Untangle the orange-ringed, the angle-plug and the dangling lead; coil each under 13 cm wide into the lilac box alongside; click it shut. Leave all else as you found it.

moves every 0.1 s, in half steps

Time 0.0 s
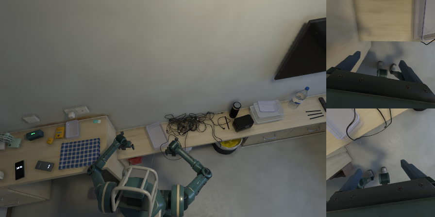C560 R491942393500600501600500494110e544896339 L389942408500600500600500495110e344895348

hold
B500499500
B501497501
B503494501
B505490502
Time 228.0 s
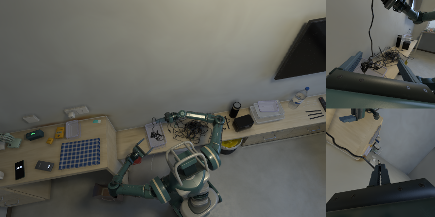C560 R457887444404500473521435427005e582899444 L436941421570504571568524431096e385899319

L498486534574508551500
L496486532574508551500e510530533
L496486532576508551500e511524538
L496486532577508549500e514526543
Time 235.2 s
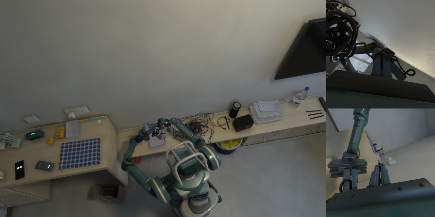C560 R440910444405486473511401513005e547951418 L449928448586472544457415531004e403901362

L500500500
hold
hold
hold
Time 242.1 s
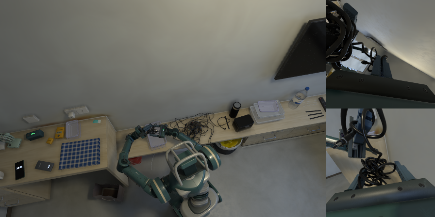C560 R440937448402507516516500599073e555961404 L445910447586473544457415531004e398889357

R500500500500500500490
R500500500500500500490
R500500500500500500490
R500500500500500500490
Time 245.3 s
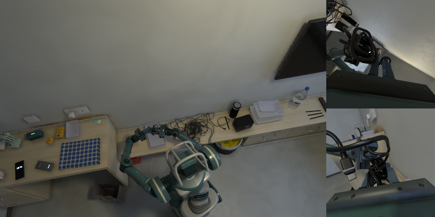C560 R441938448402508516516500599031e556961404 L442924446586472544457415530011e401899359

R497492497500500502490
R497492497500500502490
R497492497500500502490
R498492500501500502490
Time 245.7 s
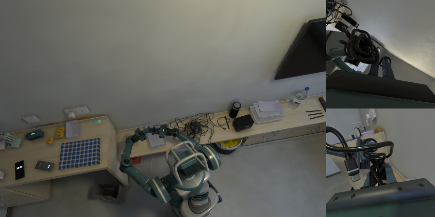C560 R441938448402508516516500599024e555961404 L442924446586472544457415530011e401899359

R498492500501498504490
R499492498499498504490
R499492498500500502490
R499494498500500502490
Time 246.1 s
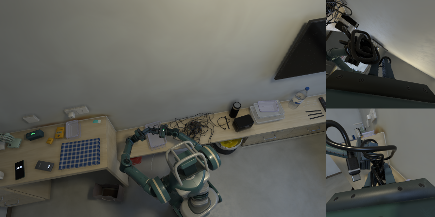C560 R441937448402508516516500599020e556961404 L442924446586472544457415530011e401899359

hold
hold
hold
L465516481
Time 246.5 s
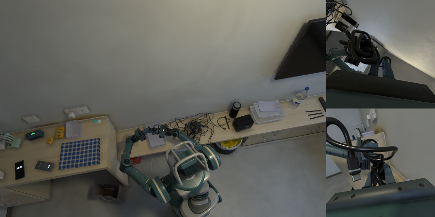C560 R441938448402507516516500599020e556961404 L442924446586472544457415530011e401899359

L431526463500500502540
L418524456510502509540e490512483
L437510464524504518540
R501500502500500500500 L463492475542508531540
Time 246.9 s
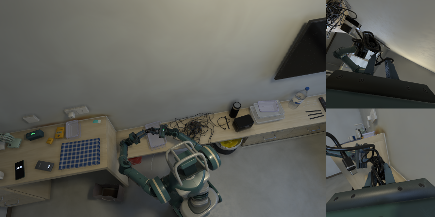C560 R440937448401506516516500599020e555961404 L428928439588474540463410524033e399902356

L480480481556512542540
L489472485563514546539
L491474487563512546500
L490476489565512547500e501482504
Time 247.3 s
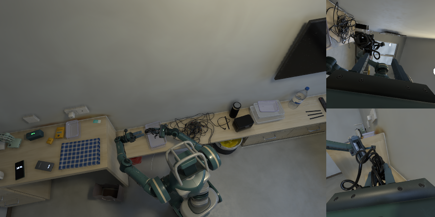C560 R440937448402507516516500599019e555960404 L425923435596490525494401485069e401899360

L488476489565512547500
L486478488564512548500
L486476490564514548500
L485476492563514546500
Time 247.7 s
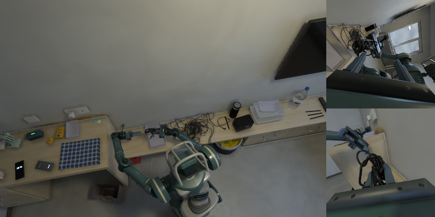C560 R440937448402507516516500599019e555961404 L422919433598515517522422442080e400891359

L485478492565514547500
L485478492565512547500
L483476494565512547500e480440456
L483476496562512548500e482442455
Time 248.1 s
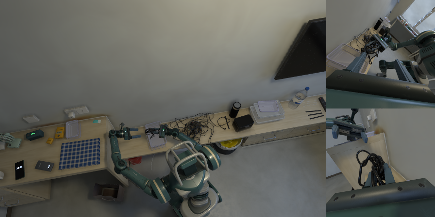C560 R440937448401507516516500599019e555961404 L419914432590538520534467412080e396880352

L482476498559512545500e484452455
L488484499539508528500
hold
L500502500501500502500
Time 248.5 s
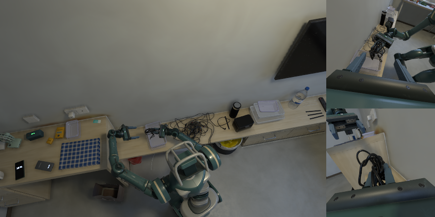C560 R440937448402507516516500599019e555961404 L416910432582550528532500405080e393874345

hold
hold
R506496499462502505500
R513492499424502508500
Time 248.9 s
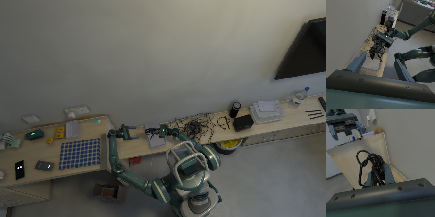C560 R441937448402507516516510598019e555961403 L417910432582551528532500405080e393873345

R516490500407502510500
R516488502405504512500
R516490500403504511500
R516490500401504509500e487502487
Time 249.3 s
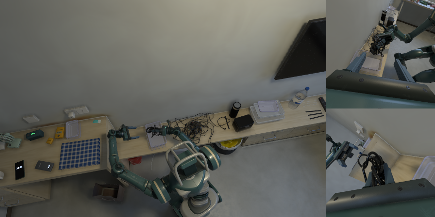C560 R444935448401508512515570570018e549963396 L417910432582550528532500405080e393873345

R516490500404504508500e498500500
R516490500402506507500e501500502
R516490500404506508500e498500500
R516490500404506508500e501498502
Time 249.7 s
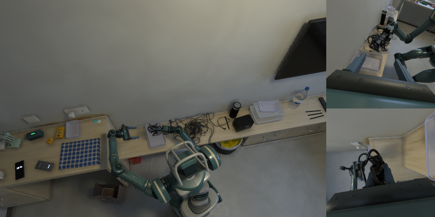C560 R447933448401510510512598517018e549963396 L417911432582550528532500405080e393873345

R516490502402506505500e501498504
R516490502400506505500e502498507
R516490500400508505500e494500499
R516490500403508503490e501500504
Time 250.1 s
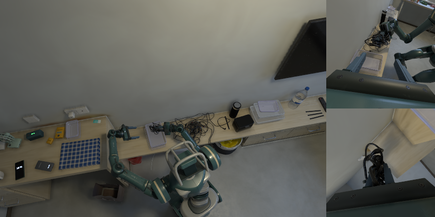C560 R451931448401512506506581442017e549963396 L417910432582550528532500405080e393873345

R515490499403508503500e496498501
R516490502403508501492e501498506
R516490500401508501492e501498504
R516490500409508501492e494500501
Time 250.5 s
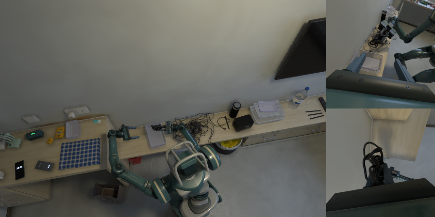C560 R455929448401513503501526403016e549963397 L417910432582550528532500405080e393873345

R510492500440506500500
hold
R500500500
hold
hold
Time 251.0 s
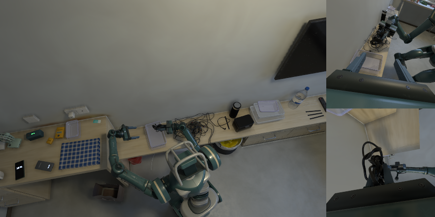C560 R456928448401514502498501400015e548963397 L417910432582550528532500405080e393873345

hold
Re518498511
Re547492534
R500500500e570484552
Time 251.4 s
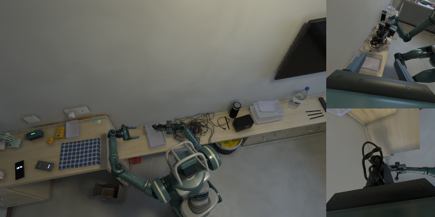C560 R456928448401514502498501400015e552962400 L417910432582550528532500405080e393873345

Re574476559
Re572466561
Re570460560
Re564454559
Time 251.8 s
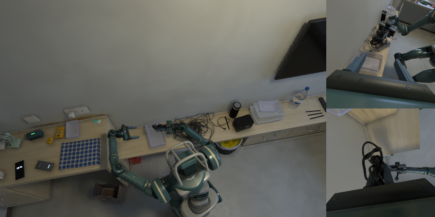C560 R456928448401514502498501400015e567956412 L417910432582550528532500405080e393873345

Re556448557
R500500500496500501500e549444553
Re543440552
R500502500498500500500e538438548
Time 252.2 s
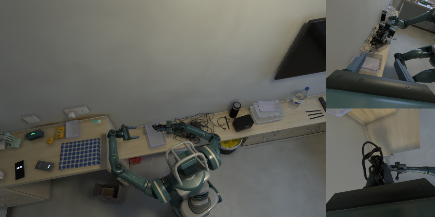C560 R456928448401513502498500400015e578944424 L417910432582550528532500405080e393873345

Re532436545
Re525436541
Re520438538
R502500499e516438535
